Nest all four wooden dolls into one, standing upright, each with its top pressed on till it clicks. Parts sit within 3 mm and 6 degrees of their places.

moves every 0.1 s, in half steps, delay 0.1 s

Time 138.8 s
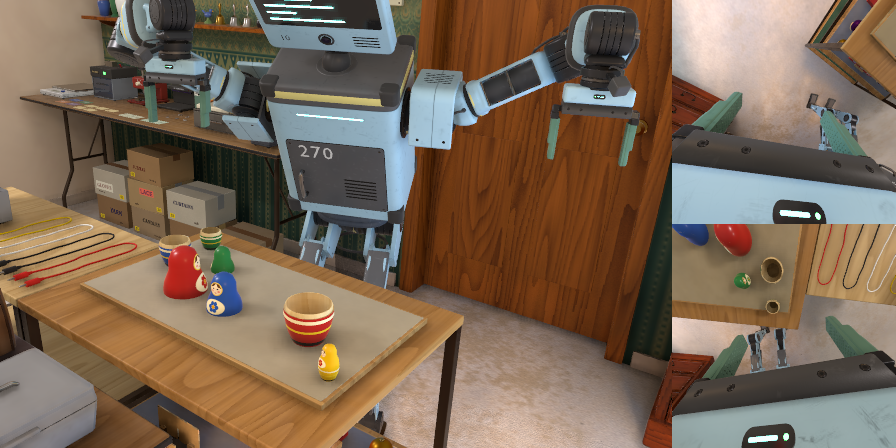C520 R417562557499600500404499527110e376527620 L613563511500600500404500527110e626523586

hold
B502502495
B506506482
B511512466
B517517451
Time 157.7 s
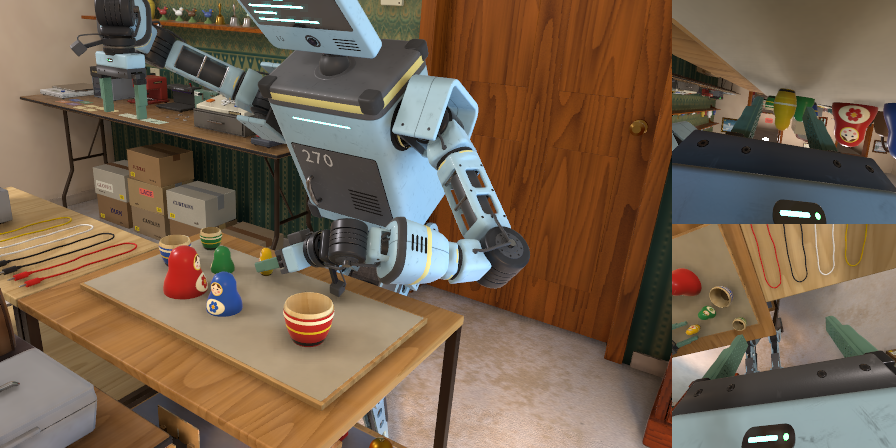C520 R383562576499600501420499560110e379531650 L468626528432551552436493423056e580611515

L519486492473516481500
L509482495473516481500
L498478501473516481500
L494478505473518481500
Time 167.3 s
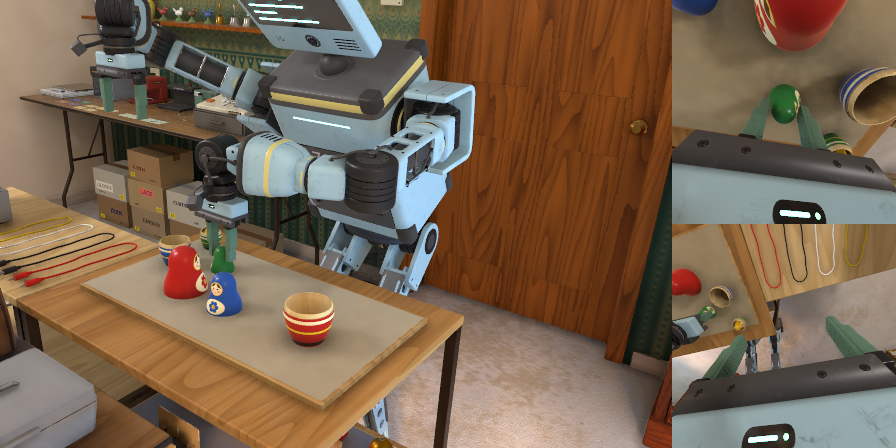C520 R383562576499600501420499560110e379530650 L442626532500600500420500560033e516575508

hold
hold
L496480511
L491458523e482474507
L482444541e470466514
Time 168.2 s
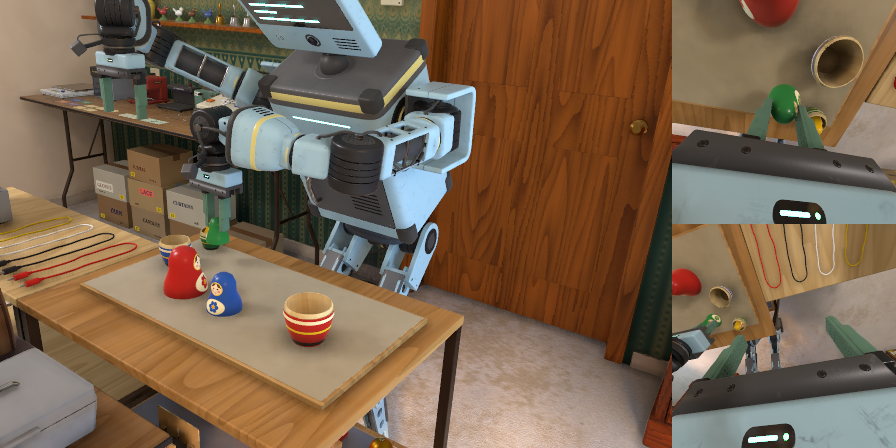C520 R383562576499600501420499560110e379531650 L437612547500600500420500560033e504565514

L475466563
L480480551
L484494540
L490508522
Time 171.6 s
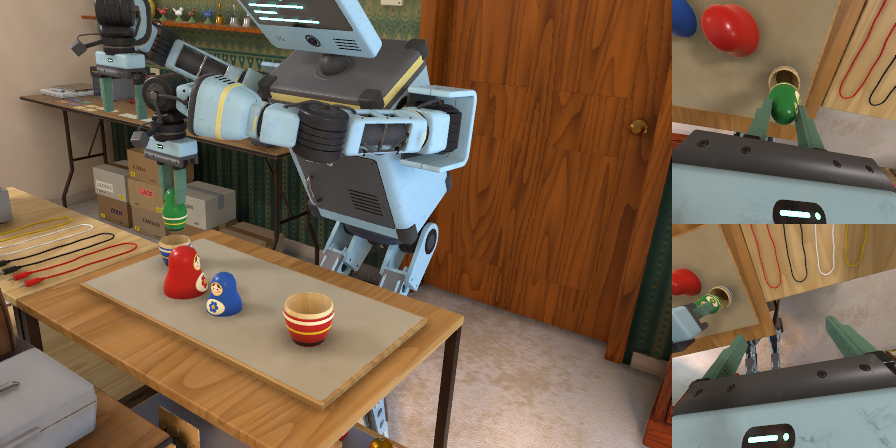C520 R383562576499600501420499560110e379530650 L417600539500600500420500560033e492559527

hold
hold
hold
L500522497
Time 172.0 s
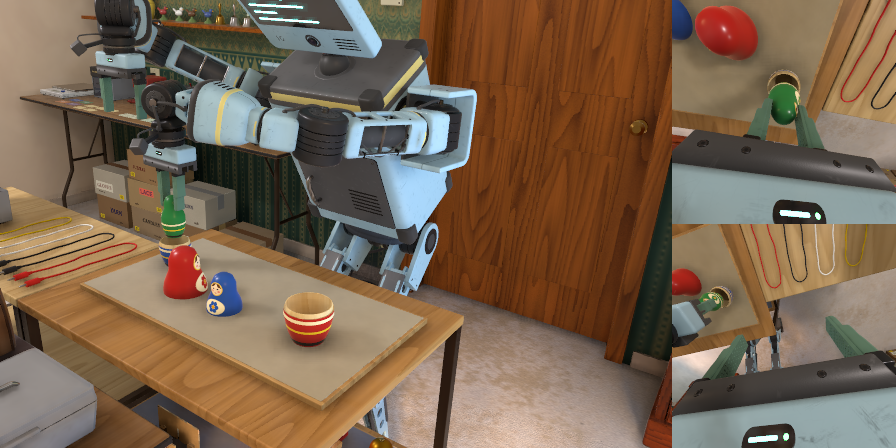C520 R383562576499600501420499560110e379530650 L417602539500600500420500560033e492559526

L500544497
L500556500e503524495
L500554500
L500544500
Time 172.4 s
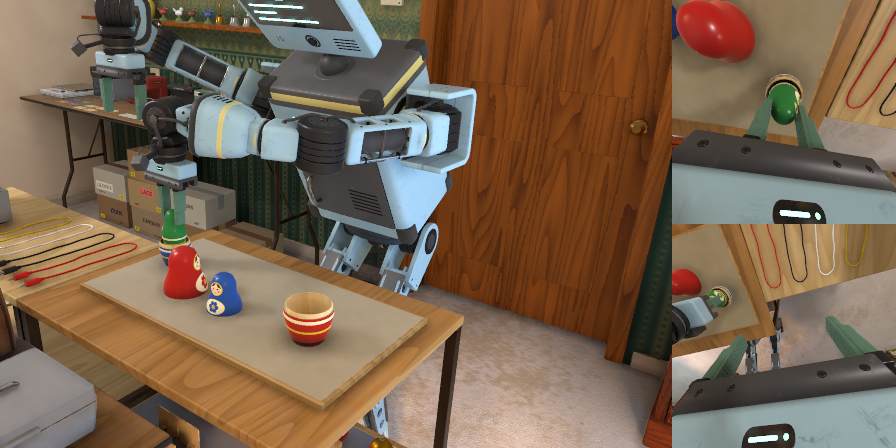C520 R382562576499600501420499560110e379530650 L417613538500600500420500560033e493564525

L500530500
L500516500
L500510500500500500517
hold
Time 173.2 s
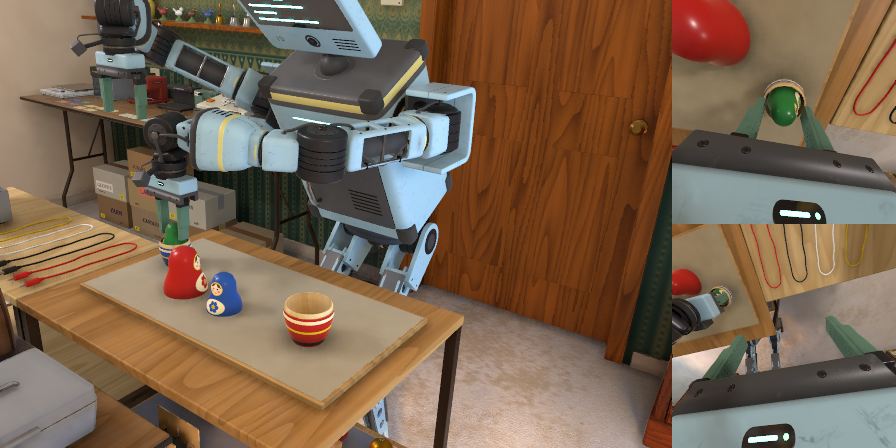C520 R383562576499600501420499560110e379530650 L417617538500600500420500560050e493567525

hold
L500474500
L502450499
L508446491
L518458477500500500504
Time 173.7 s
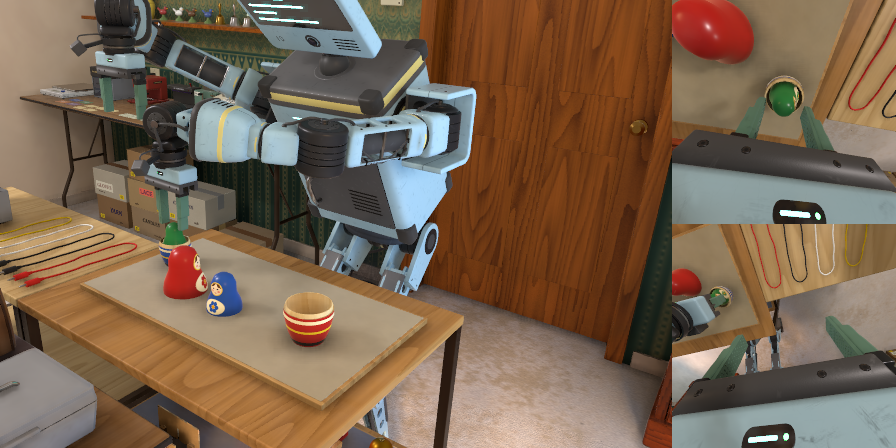C520 R383562576499600501420499560110e379530650 L417609537500600500420500560050e493563525

L534468453
L551478431502498499507e553486451
L563488416
L564496412500500500508
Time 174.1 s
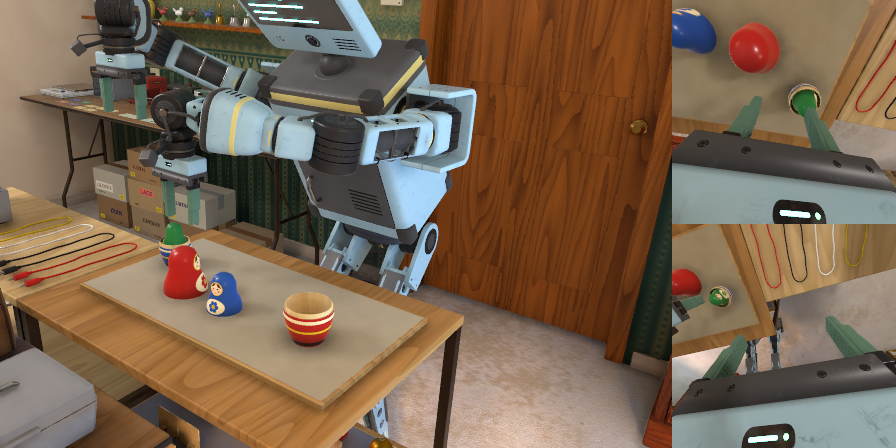C520 R383562576499600501420499560110e379530650 L427604524500600500420500559061e503560515

L566504413
L566506413
L563512413e566504463
L561516417
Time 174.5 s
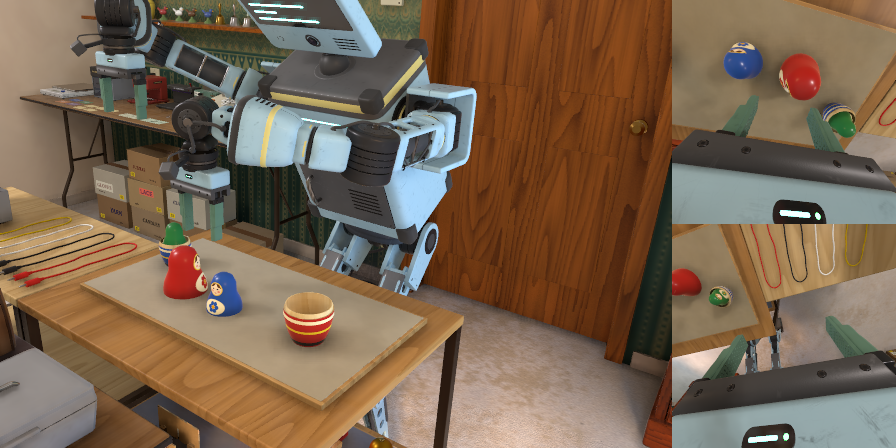C520 R383562576499600501420499560110e379530650 L441606505500600500420500560069e518562506

L553520429
L542522444
L526528465
L510528484
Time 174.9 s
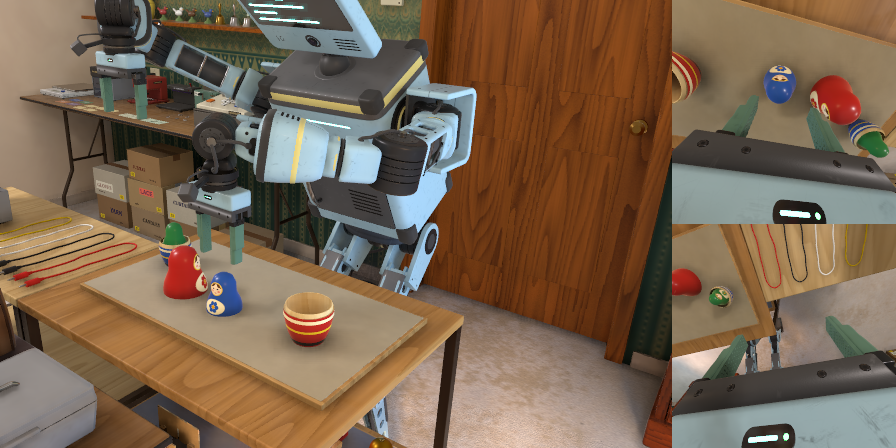C520 R383562576499600501420499560110e379530650 L451610493500600500420500560069e527565502

L502518496
L500506500
hold
hold
L500518500500500500496
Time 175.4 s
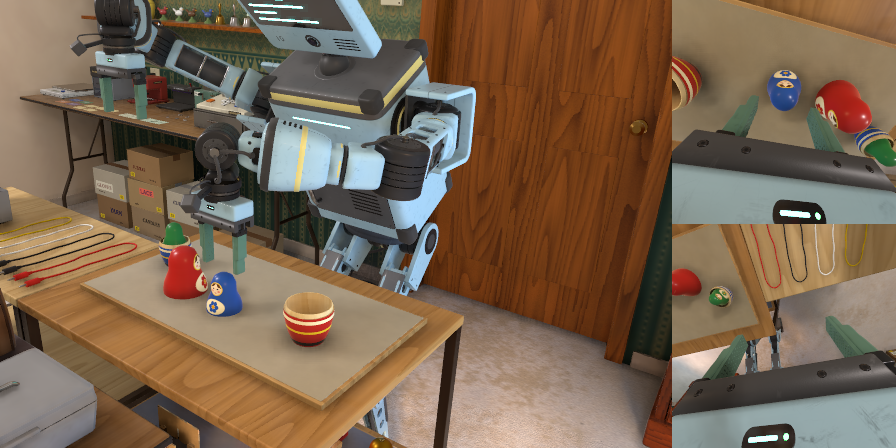C520 R383562576499600501420499560110e379530650 L451613492500600500420500560069e527566502

L499534498500500500495
L500542497
L500540500
L500534500e503510500
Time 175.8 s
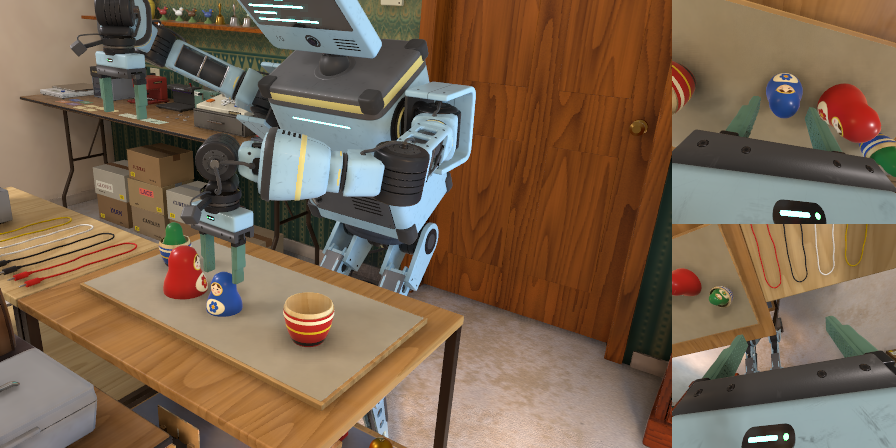C520 R383562576499600501420499560110e379530650 L451620492500600500420500560064e527571502

L500524500
hold
L501504502
L500500500
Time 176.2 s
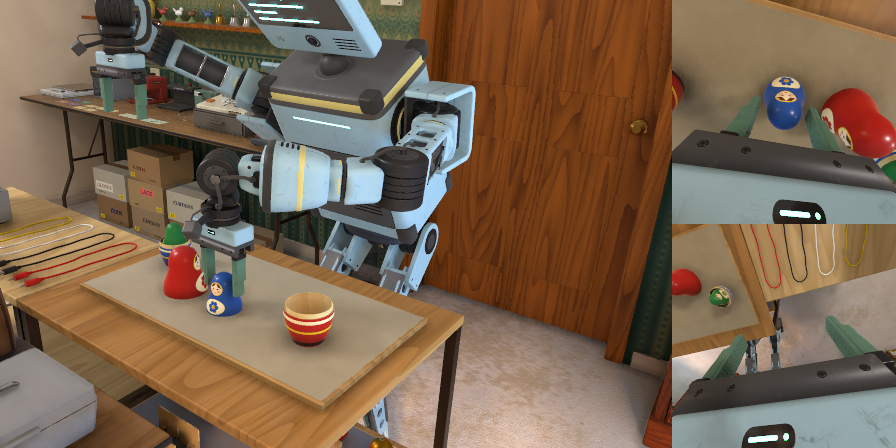C520 R383562576499600501420499560110e379530650 L451624492500600500420500560064e528571502

L500500500500500500469
hold
hold
hold
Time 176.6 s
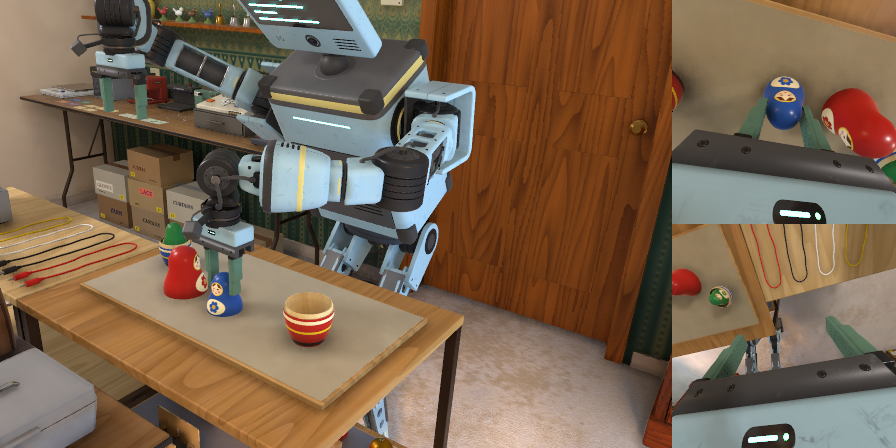C520 R383562576499600501420499560110e379530650 L451624492500600500420500560045e528571502

hold
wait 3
L498474501
L497448505
L490426513
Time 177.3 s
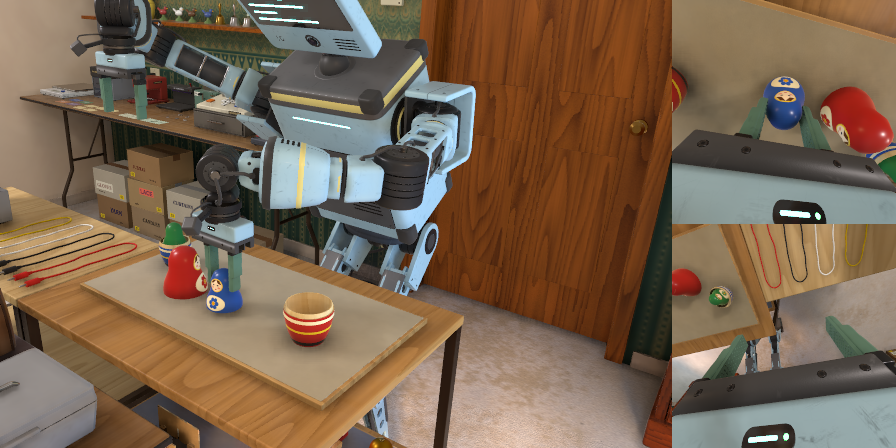C520 R383562576499600501420499560110e379530650 L451619492500600500420500560044e527569502

L484416521
L474416535
L468426545e462456517
L458438556e454460523
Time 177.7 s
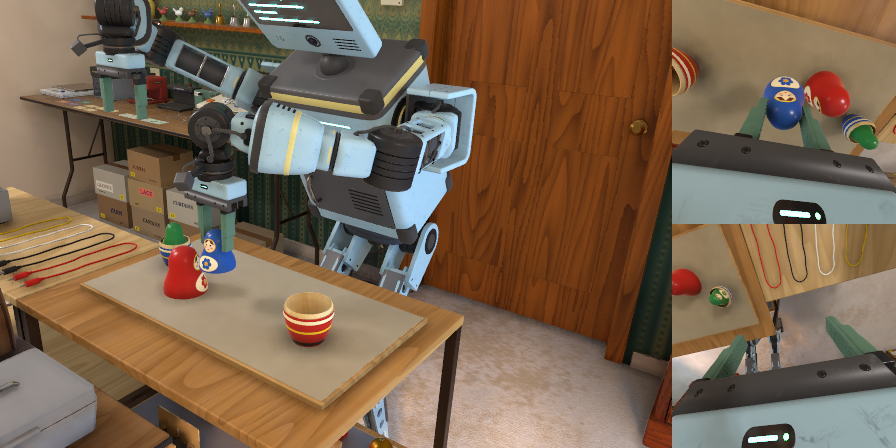C520 R383562576499600501420499560110e379530650 L445601499500600500420500560044e521560504

L450446565e449466530
L447460573
L444472576
L442484577
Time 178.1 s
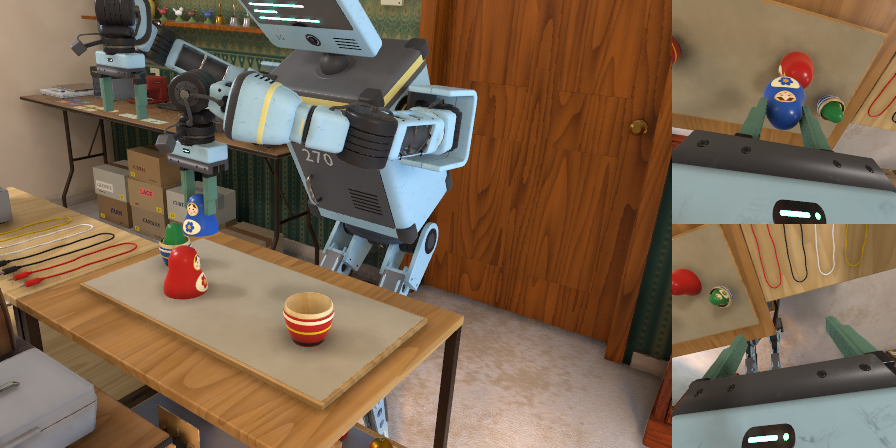C520 R383562576499600501420499560110e379529650 L434592515500600500420500560044e509555511

L442492580
L445504578
L445510572e447496549
L454516560e458500543
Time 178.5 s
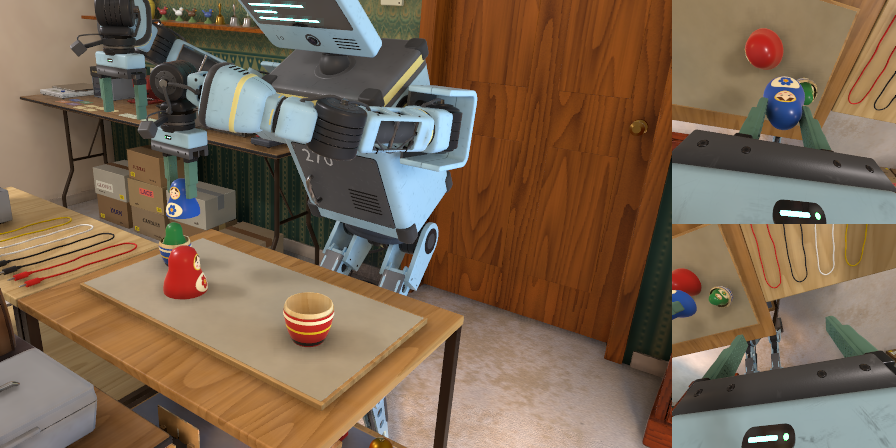C520 R383562576499600501420499560110e379530650 L422592531500600500420500560044e497554522

L466520547e467508533
L481526527e483512517
L491526511
L497518503
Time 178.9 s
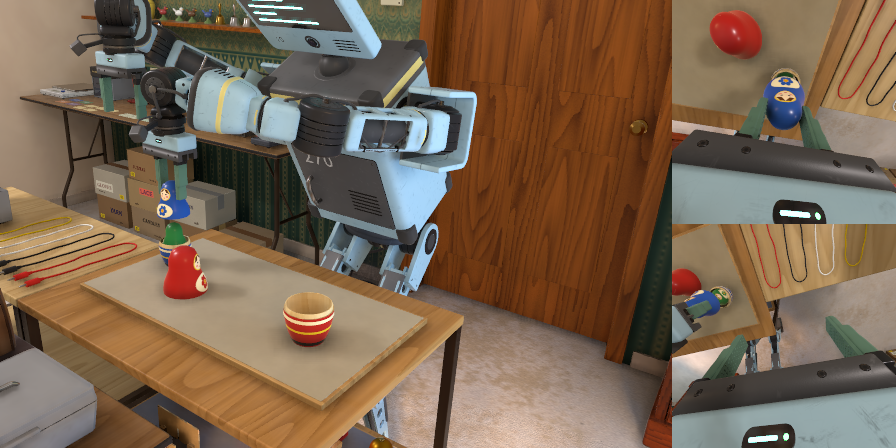C520 R383562576499600501420499560110e379530650 L417597538500600500420500560044e492556527

hold
hold
L500516500
L501534502
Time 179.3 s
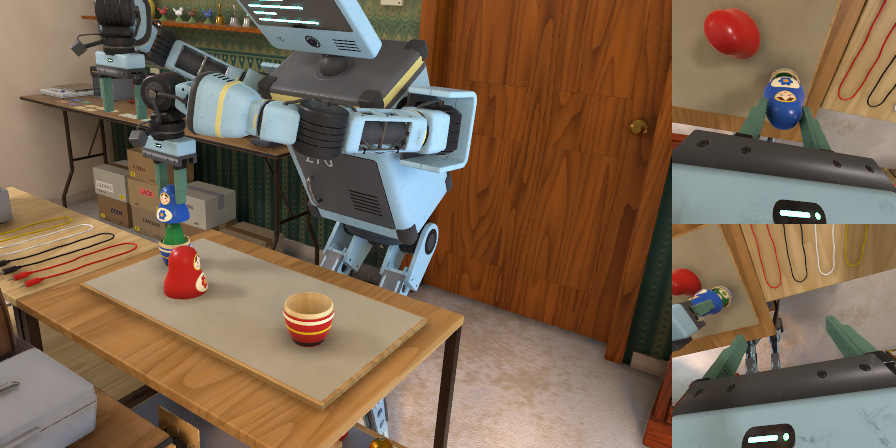C520 R383562576499600501420499560110e379530650 L417599538500600500420500560044e492557527

L500544500
L500542500
L500536500
L500528500
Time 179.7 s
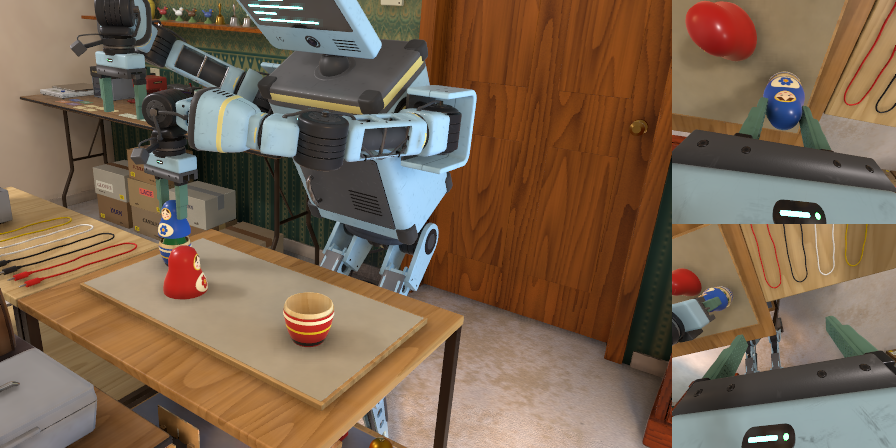C520 R383562576499600501420499560110e379530650 L417608538500600500420500560044e493562526

L500522500
L500518500
L500522500
L500524500
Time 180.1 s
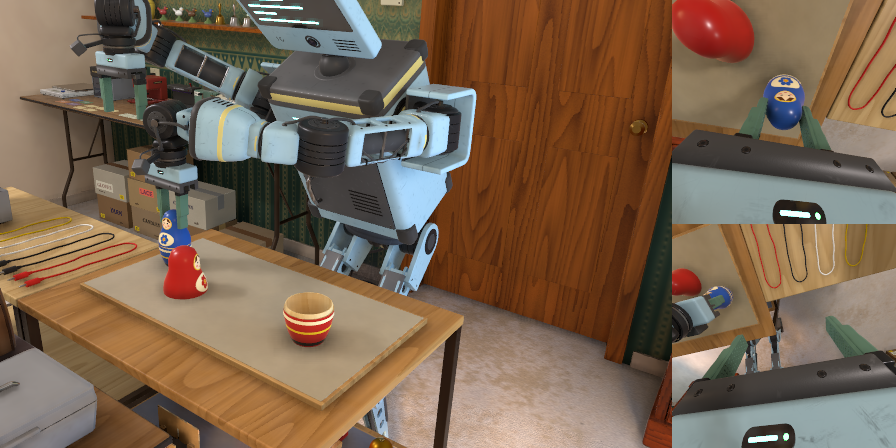C520 R383562576499600501420499560110e379530650 L417612538500600500420500560044e493565525

L500520500
hold
hold
hold
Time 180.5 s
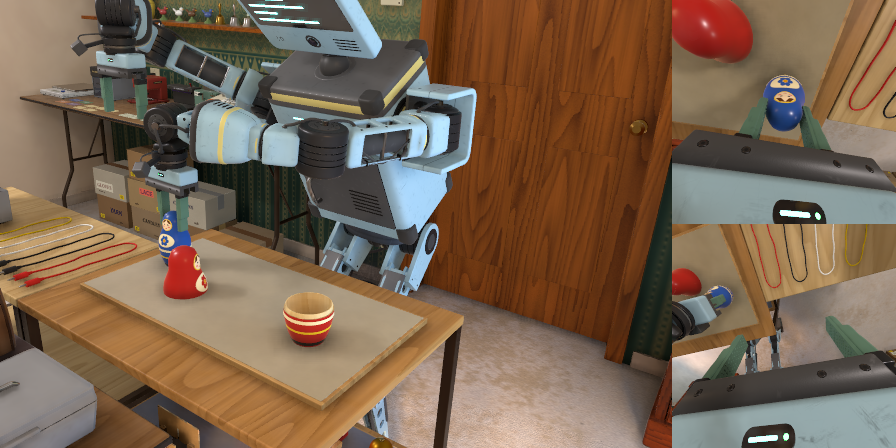C520 R383562576499600501420499560110e379530650 L417613538500600500420500560044e493565525

L500506500
L500496500
L500472500e497478503
L502446499e501464502
L506432495
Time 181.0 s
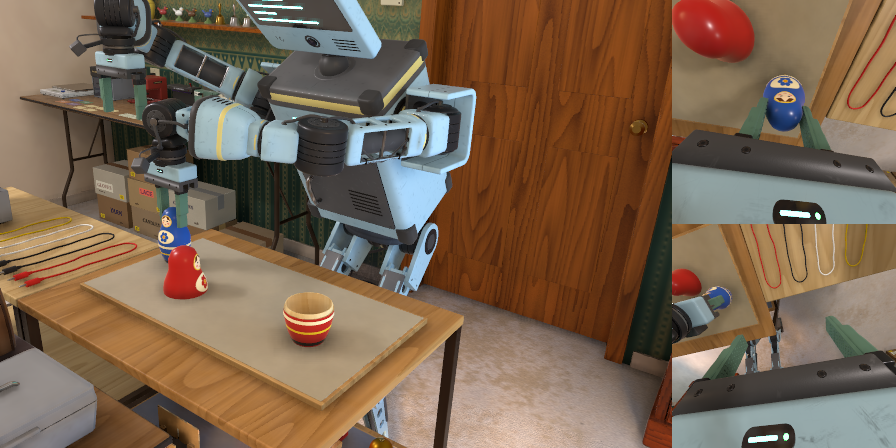C520 R382562576499600501420499560110e379530650 L417607538500600500420500560044e493561526

L514430488
L526432475
L539440462
L554448449
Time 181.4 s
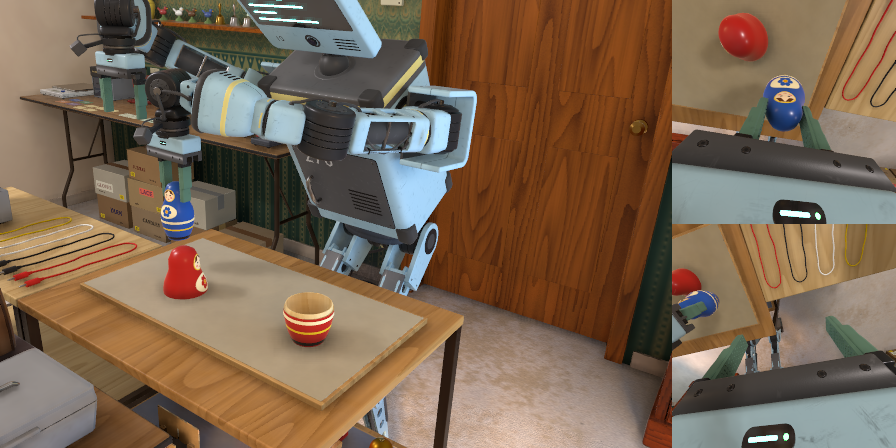C520 R382562576499600501420499560110e379530650 L422593533500600500420500560044e497554522

L563454442e561466451
L570462434e569462452
L571472432e572470455
L573480431e577472458
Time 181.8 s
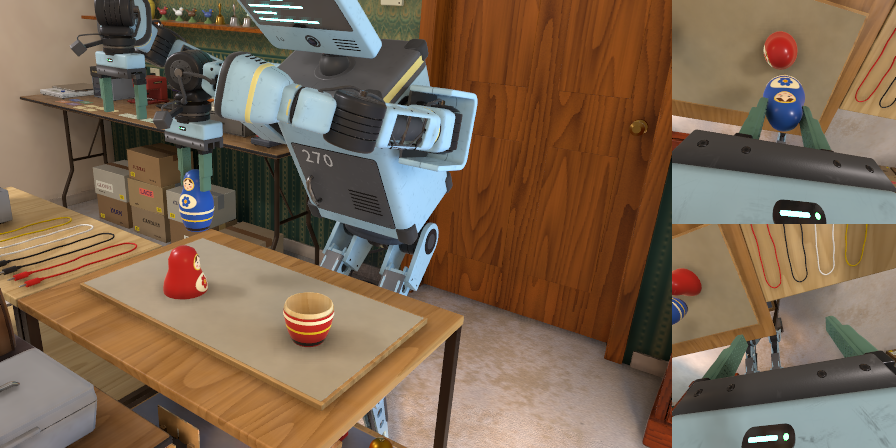C520 R383562576499600500420499560110e379530650 L437585520500600500420500560044e512548511

L573484431e574478464
L574488430e571492466
L576494431e571502469
L574494430
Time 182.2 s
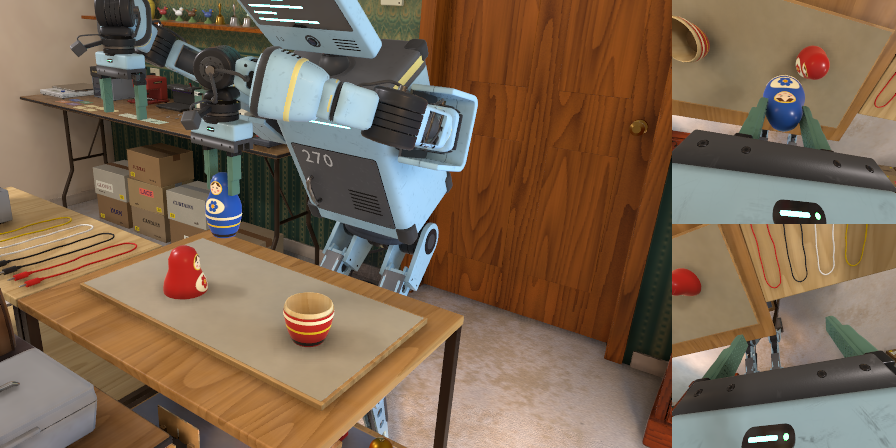C520 R383562576499600501420499560110e379530650 L453582504500600500420500560044e528546504

L574498430
L574504430
L574506430
L573508431e563508488
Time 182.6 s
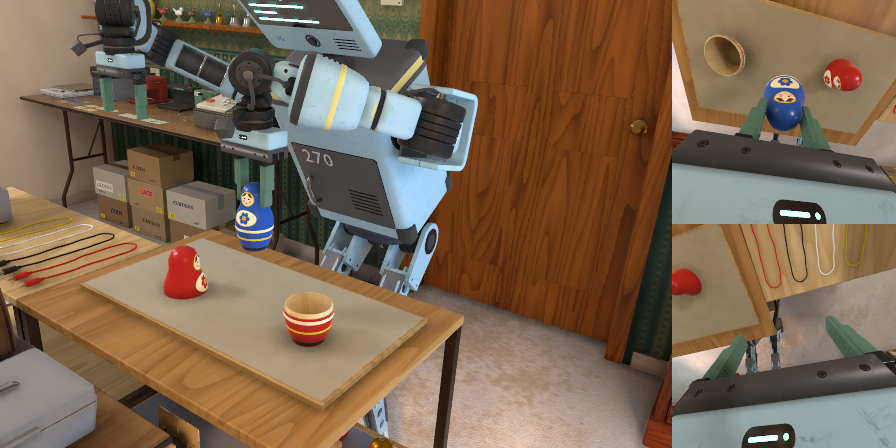C520 R383562576499600501420499560110e379530650 L469583489500600500420500560044e543548499

L573510431e565506493
L571516432e557512494
L567522436e551514496
L557524447
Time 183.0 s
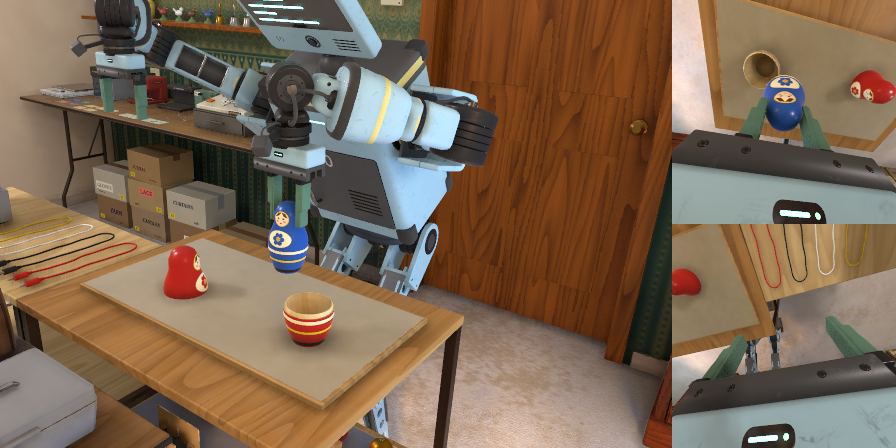C520 R383562576499600501420499560110e379530650 L484586474500600500420500560044e556550498

L543530458
L526532475
L511530491
L502518499
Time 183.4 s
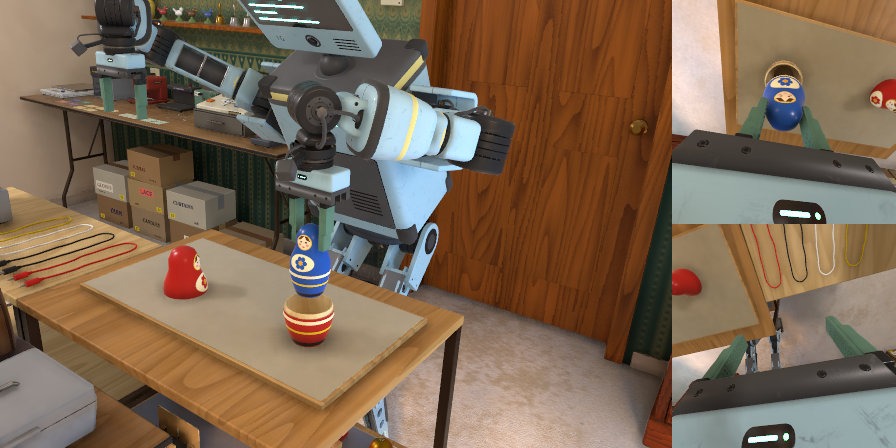C520 R383562576499600501420499560110e379530650 L491593468500600500420500560044e561554497

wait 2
L500498500
hold
L500510500
L497528500
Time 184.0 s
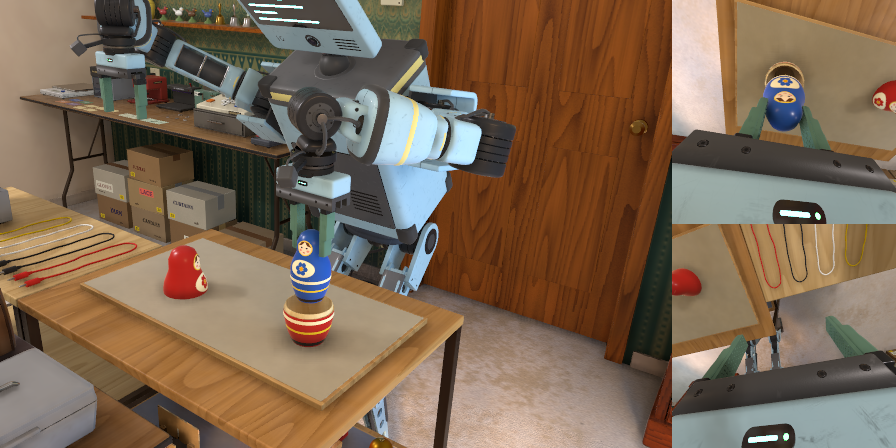C520 R383562576499600501420499560110e379530650 L491594468500600500420500560044e561555497

L497544500
L499550498
L500550500
L500548500
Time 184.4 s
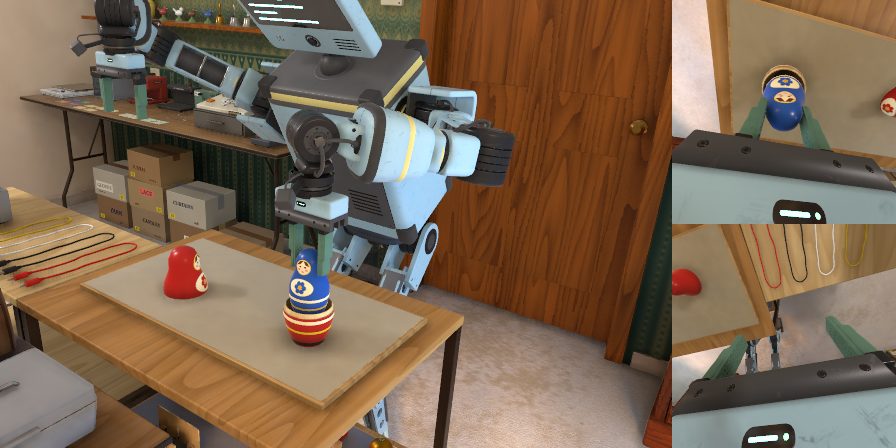C520 R383562576499600501420499560110e379530650 L491604468500600500420500560044e562559497

L500540500e506510500
L500530500
L500518500
L500512500
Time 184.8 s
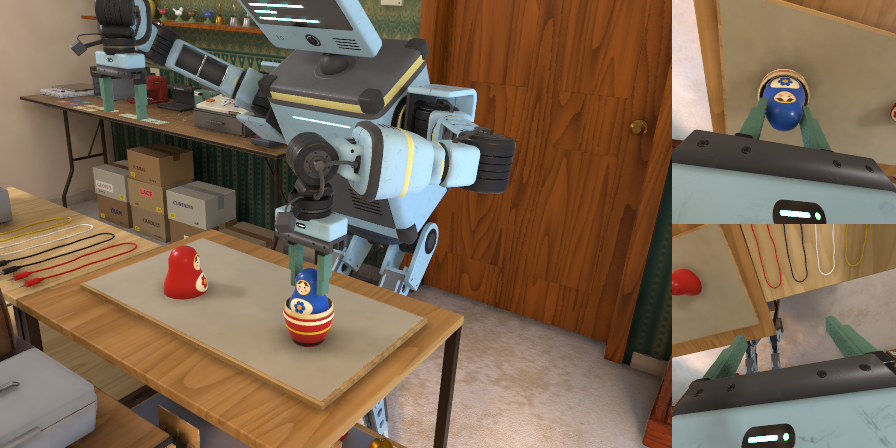C520 R383562576499600501420499560110e379530650 L491611468500600500420500560044e562562497

L500504500500500500518
hold
hold
hold
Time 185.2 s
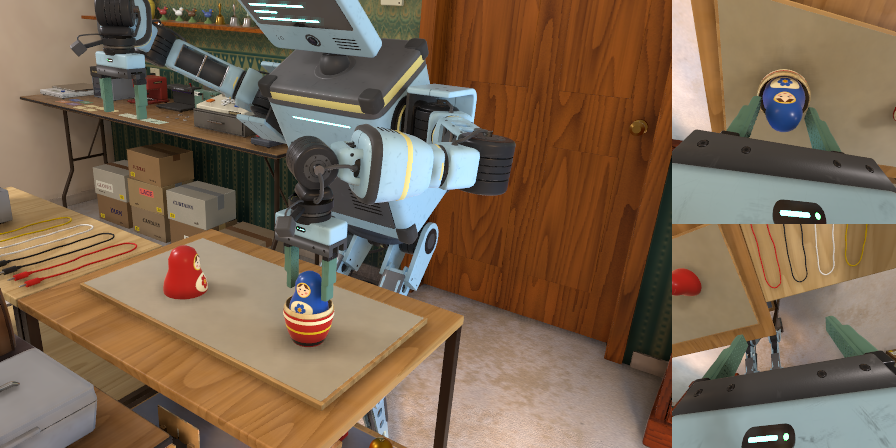C520 R383562576499600501420499560110e379530650 L491612468500600500420500560062e562562497

L500500500
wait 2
L500474500
L500450500
L495442504
L488450507
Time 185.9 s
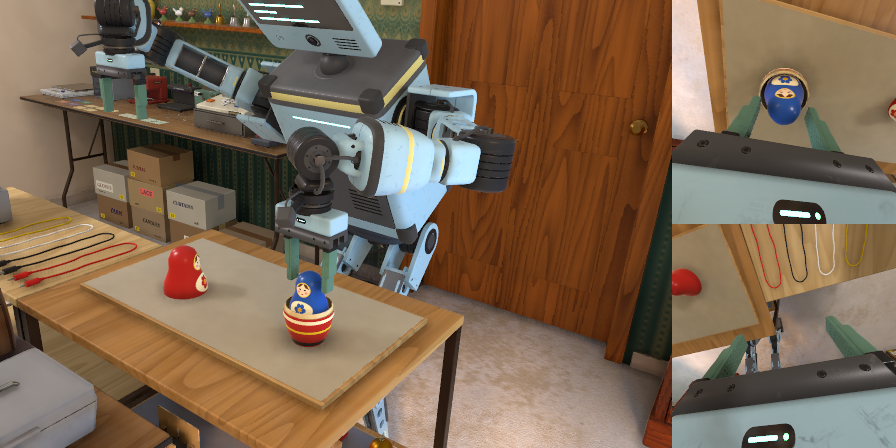C520 R383562576499600501420499560110e379530650 L491605468500600500420500560062e562559497

L467460520
L444470536500500500505
L426482549e442482502
L416488555500500500506
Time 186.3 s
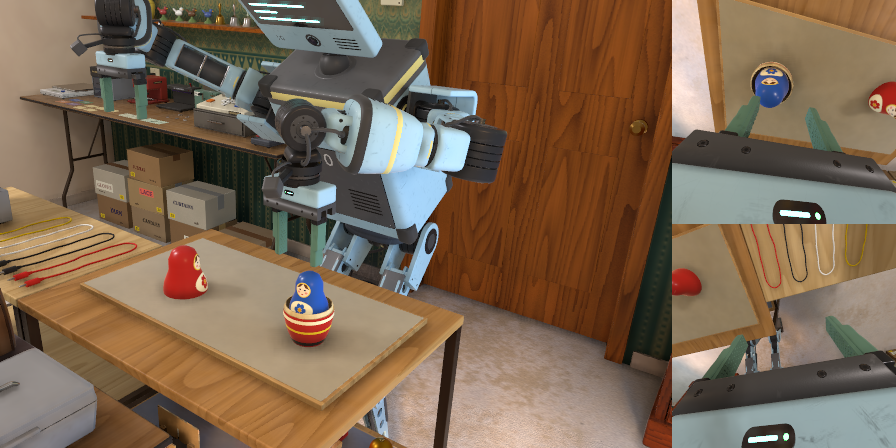C520 R383562576499600501420499560110e379530650 L482597474500600500420500560067e553555497

L411492559
L411498559500500500506
L411502559
L411506559500500500503e414494522
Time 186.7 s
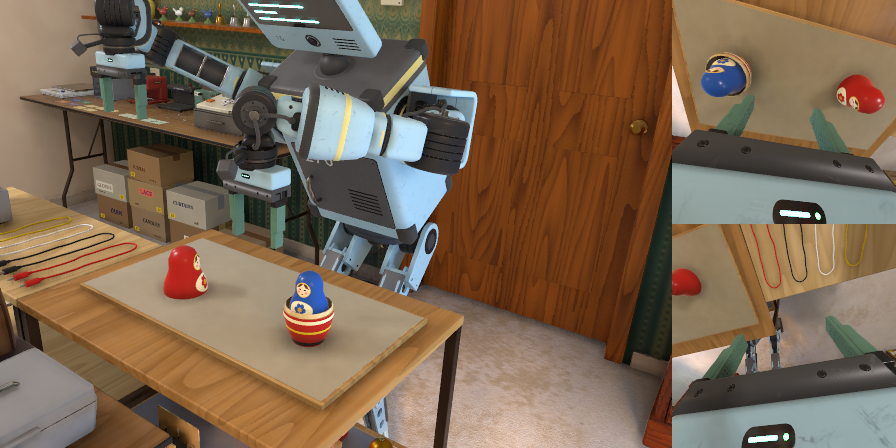C520 R383562576499600501420499560110e379530650 L462596487500600500420500560079e535554500

L411510559e418496527
L413512558e419500531
L414518556e416504537
L417518554e420504541
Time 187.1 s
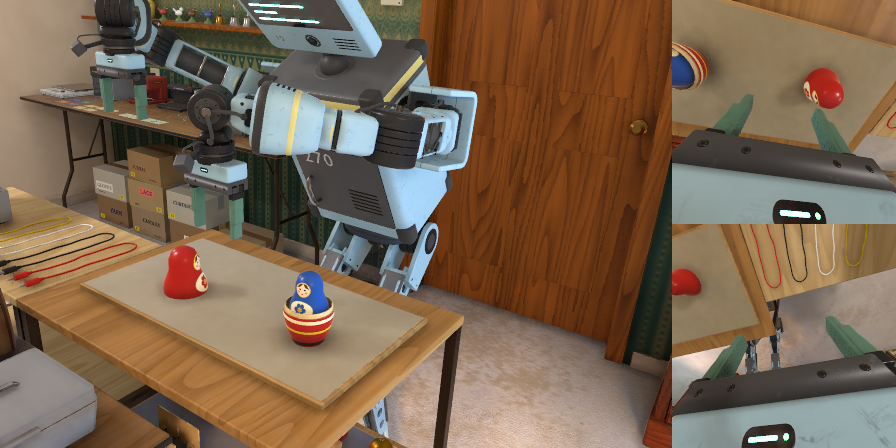C520 R383562576499600501420499560110e379530650 L443598500500600500420500560082e517554507

L431528545e433510538
L447534534
L471534519
L488532507
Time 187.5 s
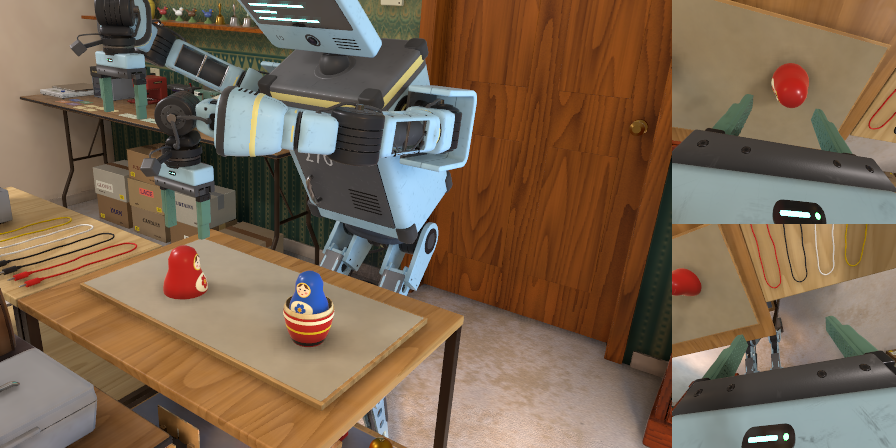C520 R382562576499600501420499560110e379530650 L430604508501600500420500560082e506557513

L496520501
hold
hold
hold
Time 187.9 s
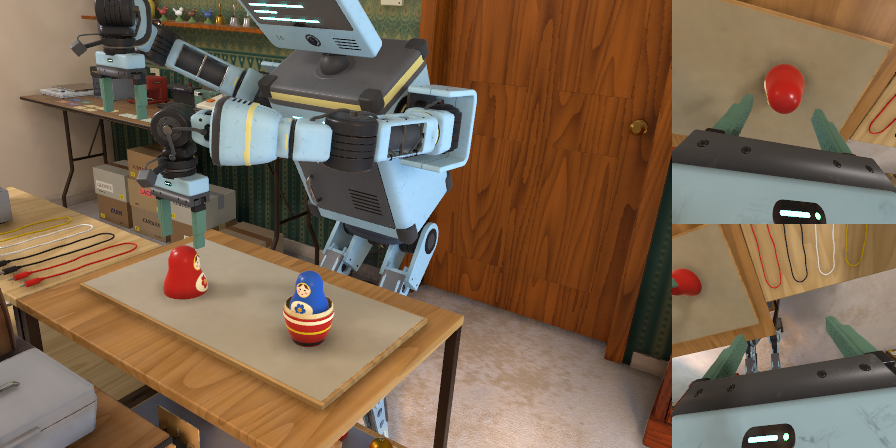C520 R383562576499600501420499560110e379530650 L429608509500600500420500560082e506558514

L500520500500500500495
L500540500500500500494
L500550500
L500548500
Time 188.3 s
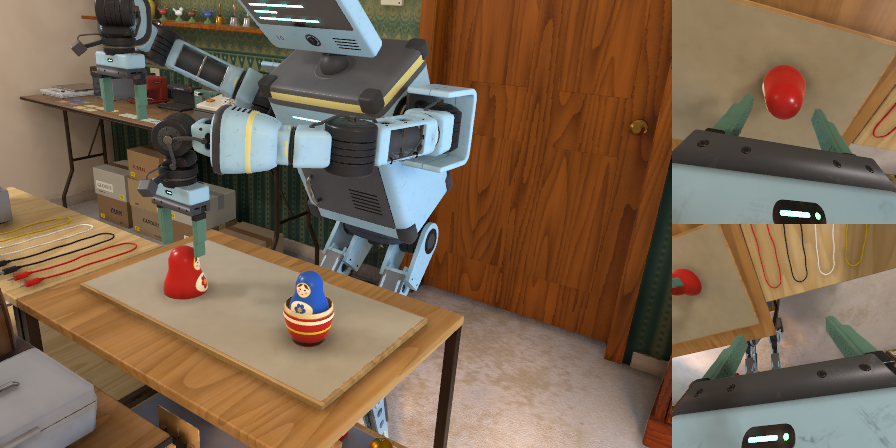C520 R383562576499600501420499560110e379530650 L429615509500600500420500560082e506562513

L501542502
L500530500
L500514500
hold
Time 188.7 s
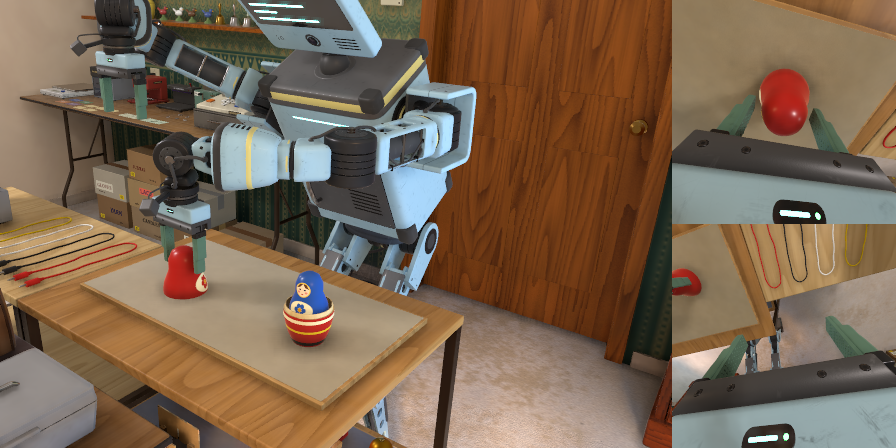C520 R383562576499600501420499560110e379530650 L429622509500600500420500560076e506566513

L500500500
L500500500500500500469
hold
hold
hold
